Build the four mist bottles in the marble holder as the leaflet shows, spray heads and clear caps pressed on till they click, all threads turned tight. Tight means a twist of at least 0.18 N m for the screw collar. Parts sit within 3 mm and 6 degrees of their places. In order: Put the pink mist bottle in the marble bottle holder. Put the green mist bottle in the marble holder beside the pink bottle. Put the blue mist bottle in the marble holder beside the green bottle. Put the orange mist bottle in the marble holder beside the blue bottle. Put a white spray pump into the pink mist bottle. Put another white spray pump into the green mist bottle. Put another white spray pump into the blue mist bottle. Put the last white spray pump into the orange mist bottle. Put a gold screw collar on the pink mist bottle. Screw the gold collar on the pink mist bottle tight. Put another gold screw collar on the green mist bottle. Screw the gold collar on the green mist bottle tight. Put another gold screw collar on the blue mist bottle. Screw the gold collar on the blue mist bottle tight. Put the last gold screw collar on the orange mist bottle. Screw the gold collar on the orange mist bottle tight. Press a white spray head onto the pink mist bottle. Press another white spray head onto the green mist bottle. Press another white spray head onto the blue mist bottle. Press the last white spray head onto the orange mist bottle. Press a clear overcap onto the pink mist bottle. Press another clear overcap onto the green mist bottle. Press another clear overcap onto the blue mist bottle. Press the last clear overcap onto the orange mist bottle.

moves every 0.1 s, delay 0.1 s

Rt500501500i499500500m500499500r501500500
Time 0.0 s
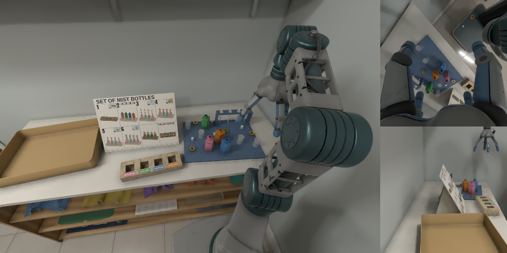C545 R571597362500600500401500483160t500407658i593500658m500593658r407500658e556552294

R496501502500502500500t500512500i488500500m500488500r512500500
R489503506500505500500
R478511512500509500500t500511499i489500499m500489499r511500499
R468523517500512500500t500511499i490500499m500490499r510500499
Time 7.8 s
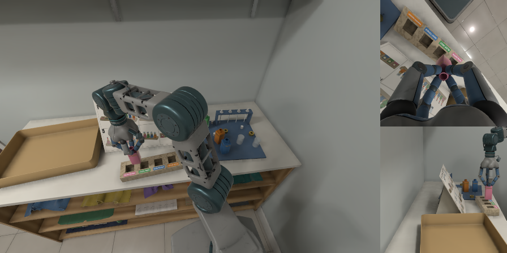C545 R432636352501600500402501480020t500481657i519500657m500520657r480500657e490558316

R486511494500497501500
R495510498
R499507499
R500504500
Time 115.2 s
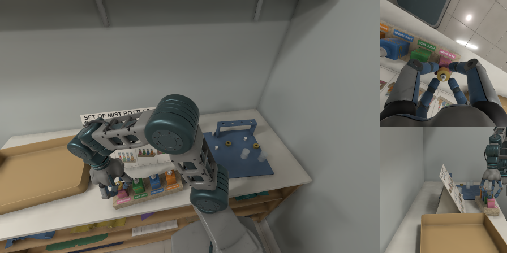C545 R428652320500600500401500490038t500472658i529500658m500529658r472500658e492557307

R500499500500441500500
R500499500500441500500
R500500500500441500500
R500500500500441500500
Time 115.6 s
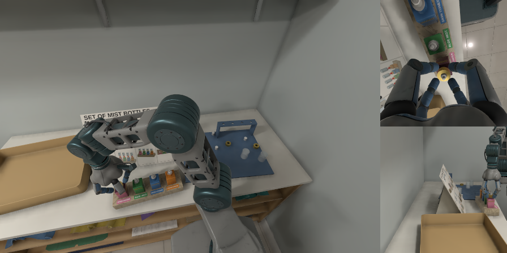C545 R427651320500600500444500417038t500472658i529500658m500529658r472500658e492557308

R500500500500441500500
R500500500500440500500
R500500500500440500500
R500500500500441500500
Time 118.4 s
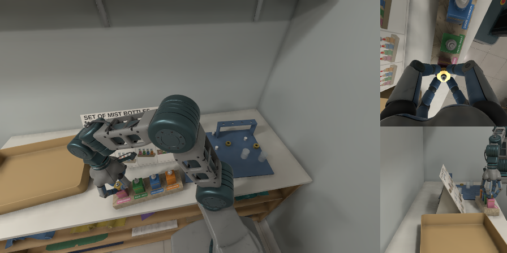C545 R428652320500600500451500413025t500478656i522500657m500522656r478500656e493558309

R500501500500555500500
R500501500500556500500
R500501500500556500500
R500501500500555500500
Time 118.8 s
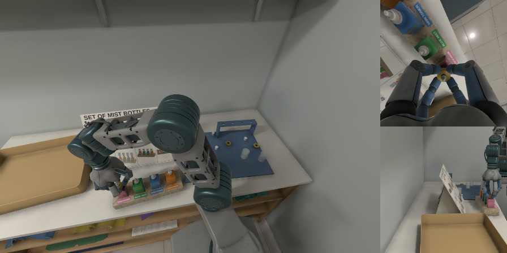C545 R427652320500600500403500477025t500478656i522500657m500522656r478500656e492557308

R500501500500555500500
R500501500500555500500
R500501500500555500500
R500501500500556500500
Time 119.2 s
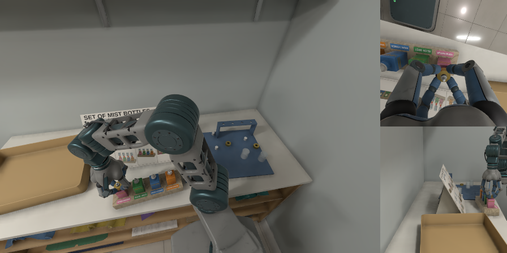C545 R428652320500600500416500554025t500478656i522500657m500522656r478500656e492556306

R500501500500556500500
R500501500500555500500
R500501500500555500500
R500501500500555500500
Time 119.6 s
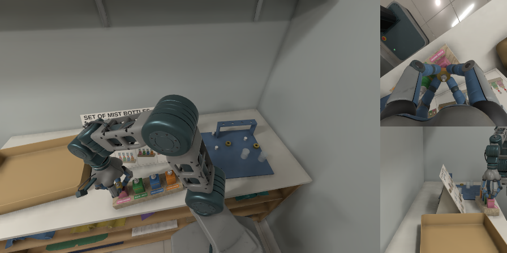C545 R428652320500600500472500596025t500478656i522500657m500522656r478500656e491556305

R500501500500555500500
R500500500500556500500
R500501500500556500500
R500501500500555500500
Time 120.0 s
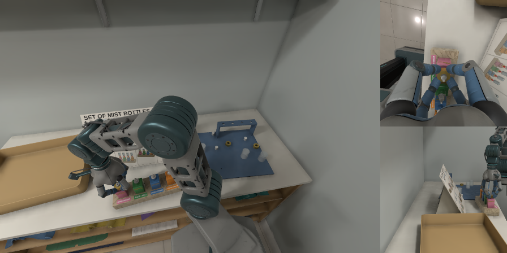C545 R428652320500600500552500586025t500478656i522500657m500522656r478500656e490555303

R499500500500555500500e498500498
R499501500500555500500
R500501501500552500500
R500500500501533500500
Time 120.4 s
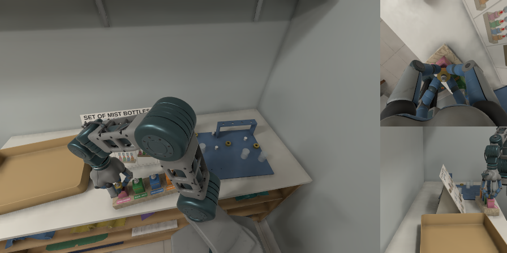C545 R427652320500600500598500522025t500478656i522500657m500522656r478500656e489555302

hold
R500500500500502500500
hold
hold
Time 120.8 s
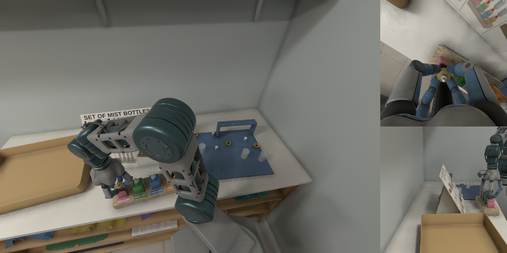C545 R428652320500600500600500502025t500478656i522500657m500522656r478500656e489554300

Rt500507497i487500494m500487494r512500495
Rt500502499i495500498m500496498r504500498
Rt500499500i501500500m500501500r499500500
Rt500497500i503500500m500503500r497500500
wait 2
R500501500500496500500t500499500i502500500m500501500
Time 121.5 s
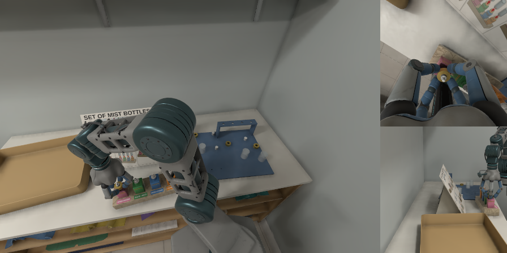C545 R428652320500600500600500502031t500475656i525500657m500525657r475500656e489554300

R500500500500475500500
R500500500500453500500r499500500
R501500501500443500500t500499500i501500500m500501500
R501500500500441500500i501500500r499500500
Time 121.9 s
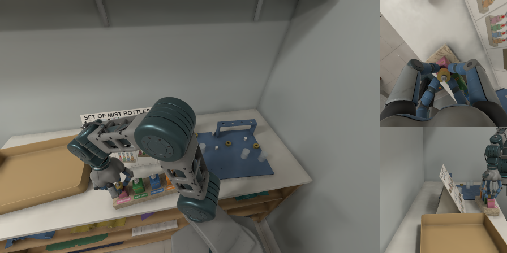C545 R428652320500600500583500556033t500474656i526500657m500526657r474500656e489555302

R500499500499440500500t500498501m500502501r498500501
R500499500499440500500t500498501i501500501
R500500500500440500500r498500501
R500500500500441500500i501500500
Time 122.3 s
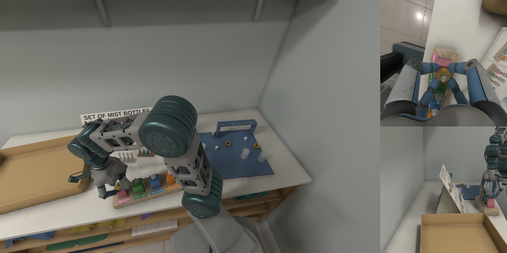C545 R428652320500600500510500600036t500472657i528500658m500528657r473500657e490555304

R500500500500441500500
R500500501499440500500
R500500500499440500500
R500499500500441500500
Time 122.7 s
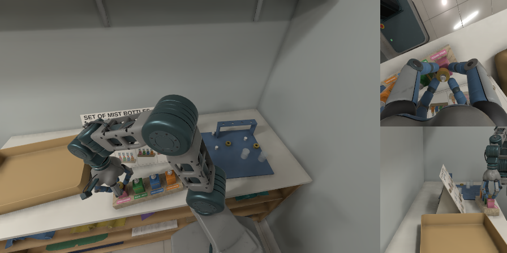C545 R427652320500600500429500571037t500472657i528500657m500528658r472500657e491556306

R501500500500441500500
R500500500500440500500
R500500500500440500500
R500500500500440500500
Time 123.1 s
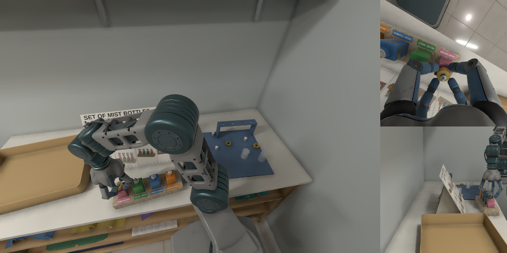C545 R428652320500600500400500491037t500472657i528500657m500528658r472500657e492557307

R500499500500441500500
R500500500500441500500
R500500500500440500500
R500499500500440500500
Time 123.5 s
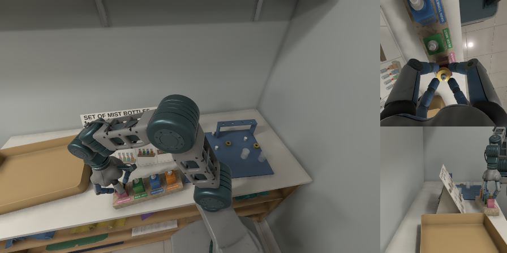C545 R428652320500600500444500417037t500472657i528500657m500528658r472500657e492558308

R500499500500441500500
R501500500500441500500
R500500500500440500500
R500500500500440500500
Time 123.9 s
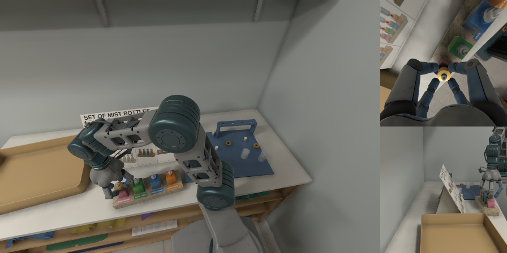C545 R427652320500600500528500404037t500472657i528500657m500528658r472500657e493558309

R500500500500441500500
R500500500500445500500
R500500500500465500500
R501500500500487500500
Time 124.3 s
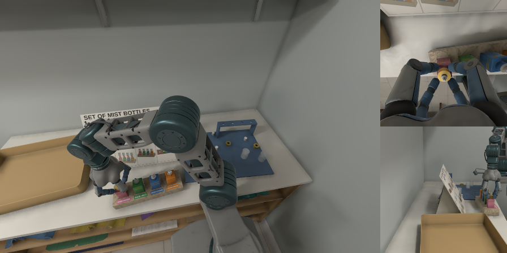C545 R427652320500600500583500445037t500472657i528500657m500528658r472500657e493559309

hold
hold
Rt500505500i495500500m500494500r506500500
Ri496500500m500496499r504500499
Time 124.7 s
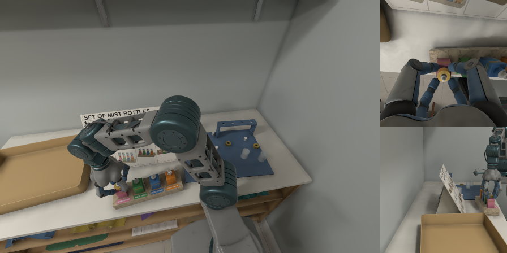C545 R428652320500600500586500449034t500473657i527500657m500527658r473500658e493559309

Rt500504498i494500498m500493497r507500497
Rt500504500i497500500m500495500r504500500
Rt500499500i501500500m500501500r499500500
Rt500504499i494500498m500494498r506500498
Rt500509496i486500494m500486493r514500494
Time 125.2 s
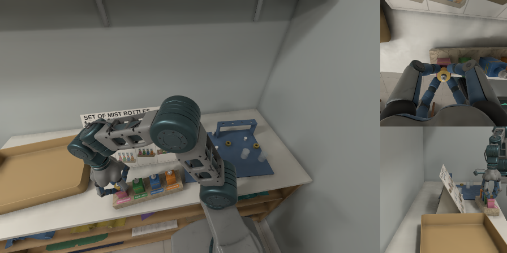C545 R428652320500600500586500449029t500476657i524500657m500524658r476500657e493559309

Rt500512494i481500491m500481490r518500491
R500500500500503500500m500482491
R500500500500522500500t500510495
R500500500500543500500i484500492
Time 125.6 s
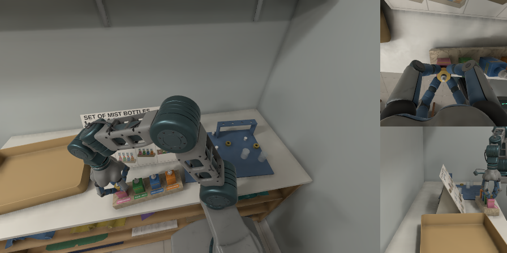C545 R428652320500600500583500444025t500478656i522500656m500522656r478500656e493559309

R500500500500554500500
R500500500500555500500
R500500500500555500500
R500500500501556500500
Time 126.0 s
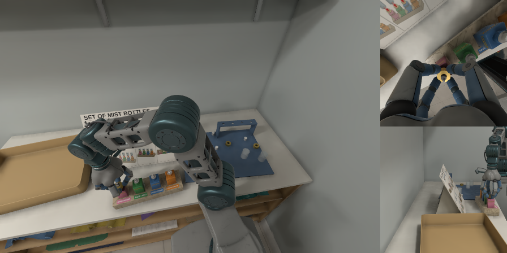C545 R428652320500600500521500402025t500478656i522500656m500522656r478500656e493558309

R500500500501556500500
R500500500500555500500e500501501
R500500500500555500500
R500500500500556500500
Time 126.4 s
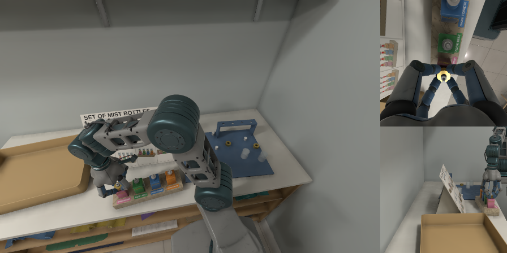C545 R428652320500600500443500418025t500478656i522500656m500522656r478500656e492558308

R500501500500556500500
R500501500500555500500
R500500501500555500500
R500500500500555500500
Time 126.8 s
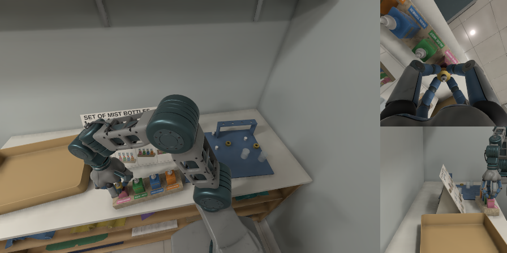C545 R428653320500600500401500486025t500478656i522500656m500522656r478500656e492557307

R500500500500556500500
R499500500500556500500
R499500500500556500500
R500500500501556500500
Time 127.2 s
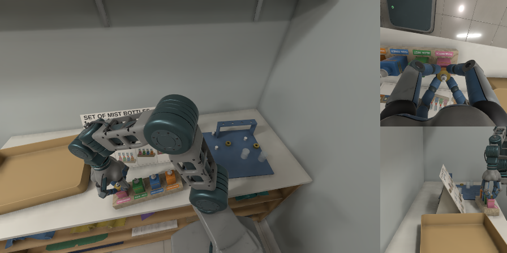C545 R428653320500600500421500562024t500478656i522500656m500521656r478500656e491556306

R500500500500500500500
hold
hold
hold
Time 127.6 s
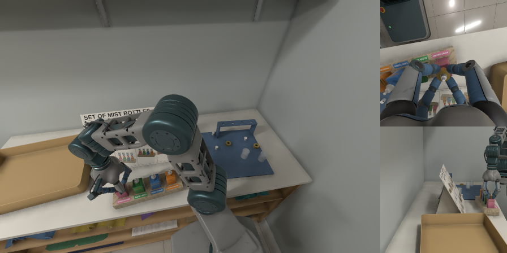C545 R428653320500600500428500569025t500477656i522500656m500521656r479500656e491556306

hold
hold
R500500500500502500500
R500500500500504500500i483499492m500485492r516499492
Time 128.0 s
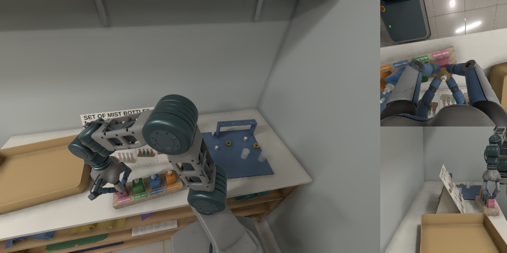C545 R428653320500600500429500570025t500477656i522500656m500521656r479500656e491556306

R500500500500505500500
R501500500500505500500
R501500500500504500500
R500500500500504500500
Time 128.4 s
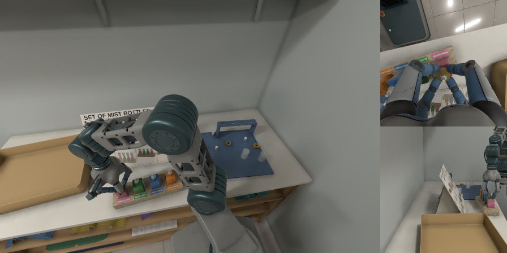C545 R428653320500600500434500575025t500477656i522500656m500521656r478500656e491556306

hold
Ri483499492m500485493r516499492
Ri483499492r516499492
Ri483498492r516498492
R500500500500501500500i483498491r516498492
R500500500500503500500i483498491r516498492
